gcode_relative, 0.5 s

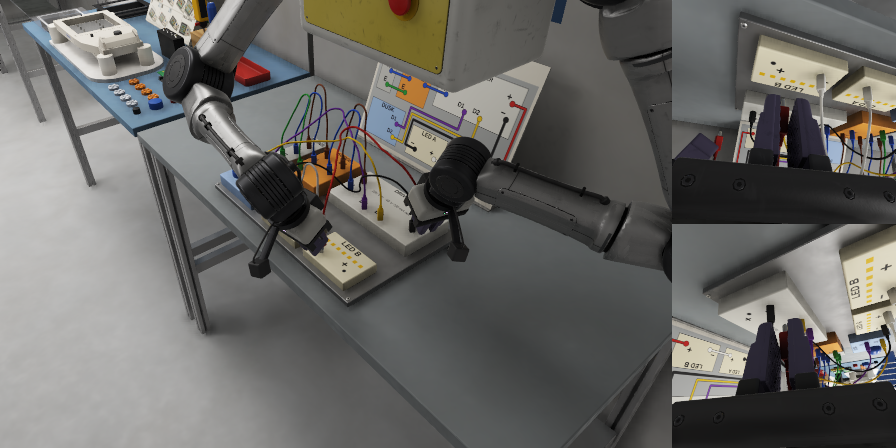R 42 -21 141, 14 44 -89, -96 30 0, 11. L -141 64 138, 46 6 -89, -13 99 0, 11. Base. Camera -532 -501 714, 48 62 -62, 78 -62 -1

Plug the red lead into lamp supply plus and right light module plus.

T1 G91 G1 X74.1 Y32.0 Z-29.0 A0.2 B0.2 C10.7 S0.0
T2 G91 G1 X18.6 Y-21.6 Z-28.5 A-0.3 B0.1 C18.4 S0.0
